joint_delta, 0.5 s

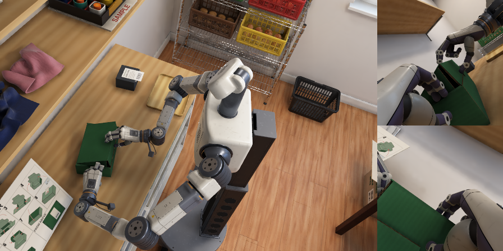R joints 32 34 -83 115 -52 -70 93, 510 -44 965, 76 11 -64, 64 10 77, 45, tips 15 19 124, 24 80 125, 6 79 125, -10 40 65, -22 39 59. L joints 56 41 -90 66 -2 61 57, 535 99 928, 4 -75 -66, -2 66 -75, 23, tips 15 -28 124, 23 -65 125, 6 -66 126, -10 -40 66, -21 -39 59. Torso joints 794. Base. Camera 275 860 2366, -7 -61 -79, -98 -9 15

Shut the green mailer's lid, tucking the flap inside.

R534502536560751465374510t499491500i500502500m500503500r500500500l501500501 L551550478567471463555495t500500500i500500500m500507498r500500499l500500500 B500500500
